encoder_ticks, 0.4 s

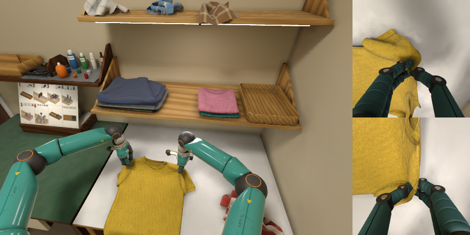R joints 108 51 -75 79 -89 78 -128, 617 -110 845, 11 12 -99, 99 0 11, 0, tips 0 -4 146, 12 6 148, -12 4 147. L joints 110 57 -79 82 -85 75 49, 619 151 854, 12 -12 -99, 99 1 12, 0, tips 0 4 146, 12 -3 148, -12 -4 147. Torso joints 386. Base. Camera 47 -175 1601, 79 11 -60, 14 -99 -1
3274,2628,1194,2952,1033,2933,592,0,0,-4,146,12,6,148,-12,4,147,3298,2698,1144,2976,1078,2904,2601,0,0,4,146,12,-3,148,-12,-4,147,386,0,0,2048

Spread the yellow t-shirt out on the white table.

3273,2573,1178,2847,980,2892,548,0,0,25,127,12,-20,134,-12,-17,135,3296,2639,1127,2871,1030,2860,2560,0,0,-25,127,12,22,133,-12,17,135,385,0,0,2048
